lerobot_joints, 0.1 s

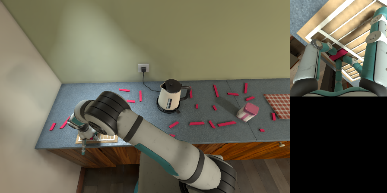R joints -66 62 81 -3 36 152, 317 556 15, 4 0 -100, 11 -99 0, 25, tips 0 -21 133, 110 -35 132, 12 16 132, -12 17 133, -110 -35 132. Torso joints 868. Base. Camera 14 195 904, 59 3 -81, 6 -100 0
{"j1.pos": -65.9, "j2.pos": 61.8, "j3.pos": 81.1, "j4.pos": -3.3, "j5.pos": 35.8, "j6.pos": 152.3, "grip.pos": 16, "thumb_x.pos": 0.0, "thumb_y.pos": -20.9, "thumb_z.pos": 133.0, "index_x.pos": 109.8, "index_y.pos": -35.4, "index_z.pos": 132.2, "middle_x.pos": 11.8, "middle_y.pos": 16.1, "middle_z.pos": 132.2, "ring_x.pos": -12.0, "ring_y.pos": 16.6, "ring_z.pos": 132.7, "little_x.pos": -109.8, "little_y.pos": -35.4, "little_z.pos": 132.2, "t1.pos": 868.3, "forward.pos": 0.0, "left.pos": 0.0, "turn_left.pos": 0.0}

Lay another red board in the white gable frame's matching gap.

{"j1.pos": -65.8, "j2.pos": 61.4, "j3.pos": 81.5, "j4.pos": -3.2, "j5.pos": 35.9, "j6.pos": 152.2, "grip.pos": 17, "thumb_x.pos": 0.0, "thumb_y.pos": -20.7, "thumb_z.pos": 132.9, "index_x.pos": 112.8, "index_y.pos": -36.4, "index_z.pos": 129.2, "middle_x.pos": 12.2, "middle_y.pos": 16.9, "middle_z.pos": 132.2, "ring_x.pos": -12.4, "ring_y.pos": 17.6, "ring_z.pos": 132.8, "little_x.pos": -112.8, "little_y.pos": -36.4, "little_z.pos": 129.2, "t1.pos": 868.3, "forward.pos": -0.1, "left.pos": 0.1, "turn_left.pos": 0.0}
